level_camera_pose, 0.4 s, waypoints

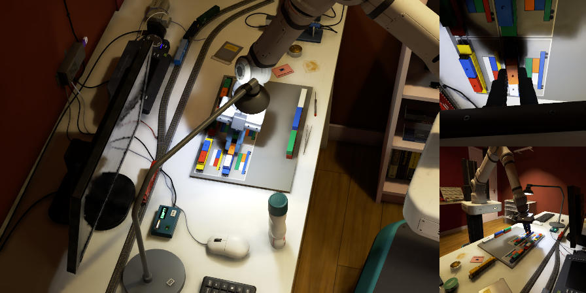R -19 1377 1228, -24 95 -22, 96 19 -23, 14. Base. Camera 1421, -3 75 66, 100 4 0
R495844557476595478596519477014 B500500500

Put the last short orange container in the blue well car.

R494846558492597475597502477011 B499500500
